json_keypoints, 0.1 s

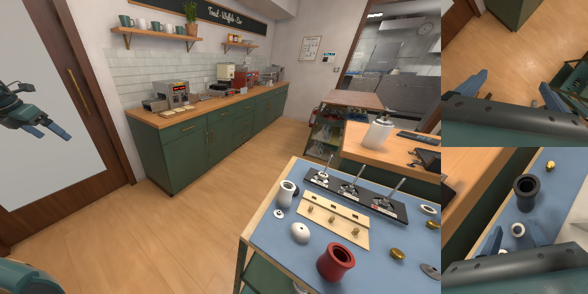R 558 -669 916, 16 -62 -77, -96 -26 2, 52. L 445 695 1084, 39 0 -92, 3 -100 1, 110. Base. Camera 118 19 1312, 84 18 -51, 21 -98 0
{"right": {"points": [539.3, -594.4, 1007.6, 593.1, -659.7, 915.1, 523.3, -678.8, 916.3]}, "left": {"points": [398.2, 694.5, 1194.6, 446.8, 630.0, 1084.6, 442.4, 759.9, 1083.3]}, "base": [0.0, 0.0, 0.000]}

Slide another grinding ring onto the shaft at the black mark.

{"right": {"points": [541.3, -598.0, 1000.9, 595.6, -663.9, 909.1, 525.7, -682.5, 909.7]}, "left": {"points": [397.7, 694.7, 1194.4, 446.3, 630.2, 1084.4, 442.0, 760.1, 1083.1]}, "base": [-0.1, 0.0, 0.000]}
